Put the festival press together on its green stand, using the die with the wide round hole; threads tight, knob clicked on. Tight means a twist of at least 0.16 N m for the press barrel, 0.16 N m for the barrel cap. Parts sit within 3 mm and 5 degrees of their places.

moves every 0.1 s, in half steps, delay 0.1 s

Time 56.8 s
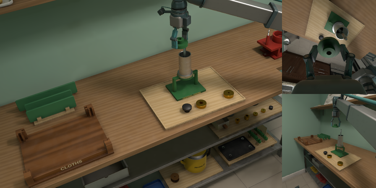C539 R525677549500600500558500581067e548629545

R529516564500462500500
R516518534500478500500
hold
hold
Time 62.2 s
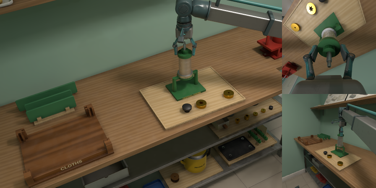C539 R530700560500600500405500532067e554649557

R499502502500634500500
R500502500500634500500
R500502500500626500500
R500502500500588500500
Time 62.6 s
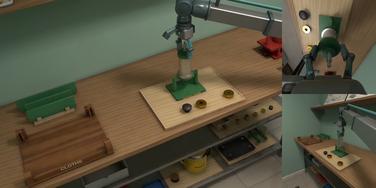C539 R530700560500600500459500591067e554649557

hold
R500502500500514500500
hold
hold
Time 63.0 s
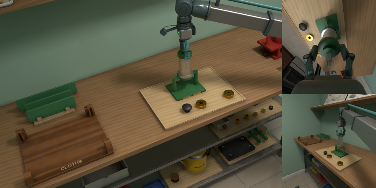C539 R530700560500600500486500599067e554649557

R500502500500500500512
hold
hold
R500502500
hold
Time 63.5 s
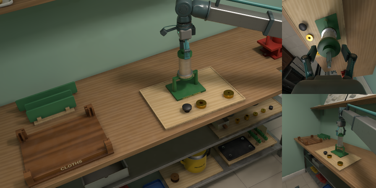C539 R530700560500600500486500599078e554649557

hold
R500500500500492500500
R500500500500454500500
R500500500500412500500
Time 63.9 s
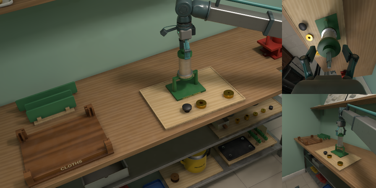C539 R530700560500600500483500599079e554650557

R500500500500382500500
R500498500500372500500
R500498500500368500500
R500500500500368500500
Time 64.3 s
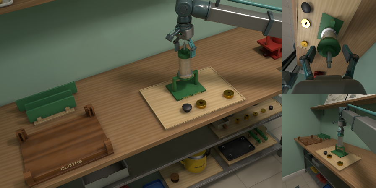C539 R530700560500600500424500565079e554650557

R500500500500368500500
R500500500500368500500
R500500500500368500500
R500500500500368500500
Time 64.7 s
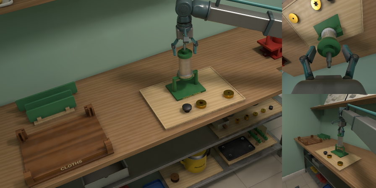C539 R530700560500600500401500489079e554649557

R500500500500368500500
R499500502500368500500
R499500502500368500500
R500498500500368500500
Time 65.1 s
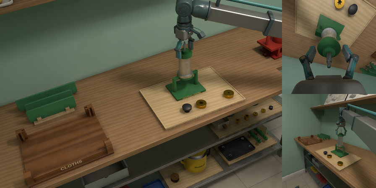C539 R530700560500600500440500420079e554649557

R500498500500368500500
R500500500500368500500
R500500500500368500500
R500500500500368500500
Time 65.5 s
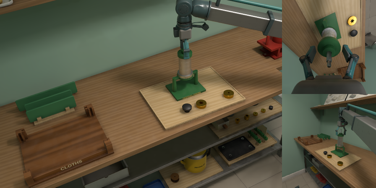C539 R530700560500600500517500401079e554649557

R500500500500368500500
R500500500500368500500
R500500500500368500500
R500500500500376500500
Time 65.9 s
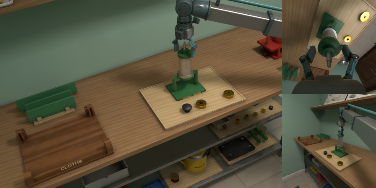C539 R530700560500600500583500445079e554649557

R500500500500414500500
R500500500500456500500
hold
R500500500500498500475
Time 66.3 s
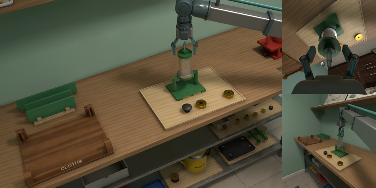C539 R530700560500600500599500490079e554649557

hold
hold
hold
hold
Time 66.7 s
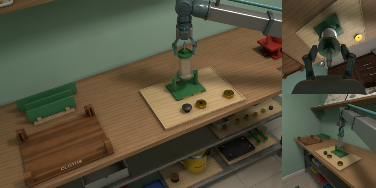C539 R530700560500600500599500490067e554649557

hold
R500500500502508501500
R500500500502546501500
R500500500500588500500
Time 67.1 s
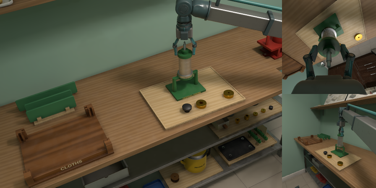C539 R530700560500600500599500486067e554649557

R500500500500618500500
R497500501500628500500
R497500501500630500500
R497500501500632500500
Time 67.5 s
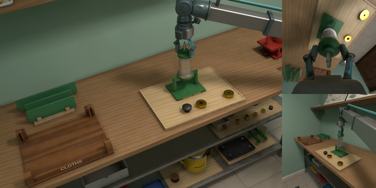C539 R530700560500600500567500426067e554649557

R497500501500632500500
R497500501500632500500
R497500501500632500500
R497500501500632500500
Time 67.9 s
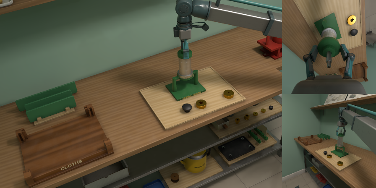C539 R530700560500600500493500400067e554649557

R497500501500632500500
R499500502500632500500
R499500502500632500500
R499500502500632500500
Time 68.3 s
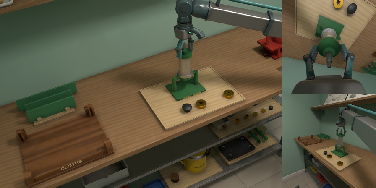C539 R530700560500600500423500437067e554649557

R499500502500632500500
R499500502500632500500
R499500502500632500500
R499500502500632500500
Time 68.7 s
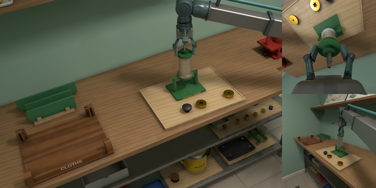C539 R530700560500600500401500513067e554649557

R499500502500632500500
R499500502500632500500
R499500502500632500500
R499500502500626500500
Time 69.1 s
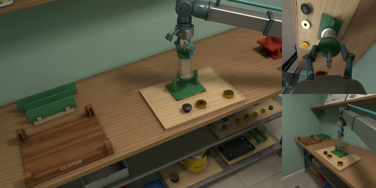C539 R530700560500600500441500581067e554650557

R499500502500588500500
R499500502500544500500
R499500502500514500500
hold
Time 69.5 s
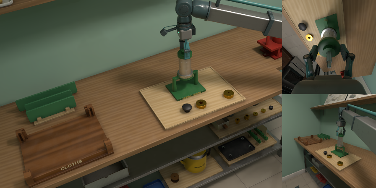C539 R530700560500600500486500599067e554650557

hold
R499500502500500500512
hold
hold
hold
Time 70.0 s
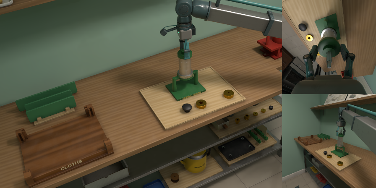C539 R530700560500600500487500599070e554650557

hold
R501500498
R501500498500492500500
R501500498500454500500
R500500500500412500500
